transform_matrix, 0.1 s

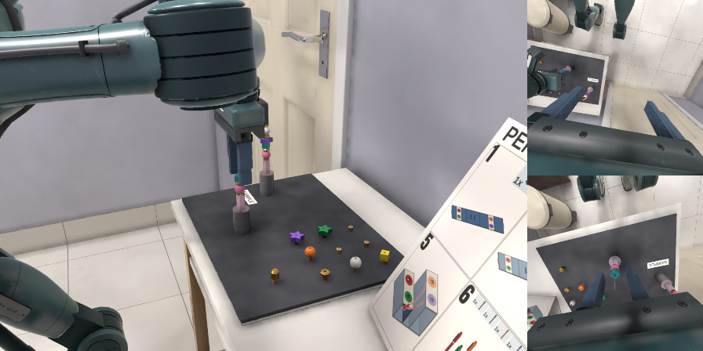R 440 -61 885, -1 0 -100, -4 100 0, 37. L 384 161 1130, 0 0 -100, 0 100 0, 110. Base. Camera 261 -740 1210, 28 86 -43, 95 -32 -3
right matrix: -0.999 -0.042 -0.005 0.440 -0.042 0.999 -0.003 -0.061 0.005 -0.003 -1.000 0.885; gripper: 0.037
left matrix: -1.000 -0.002 0.000 0.384 -0.002 1.000 0.000 0.161 0.000 0.000 -1.000 1.130; gripper: 0.110
base: 0.000 0.000 0.000

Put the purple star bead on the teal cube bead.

right matrix: -0.999 -0.042 -0.005 0.459 -0.042 0.999 -0.004 -0.063 0.005 -0.003 -1.000 0.891
